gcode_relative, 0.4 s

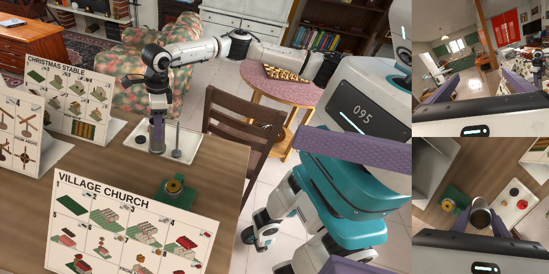R 591 -265 221, 1 -1 -100, 3 -100 1, 54. L 494 238 609, 88 -47 -7, -47 -86 -19, 128. Base. Camera 610 307 727, -24 -70 -67, -97 21 13

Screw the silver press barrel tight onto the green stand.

T1 G91 G1 X-42.0 Y51.0 Z1.0 A0.1 B-0.3 C16.0 S43.8
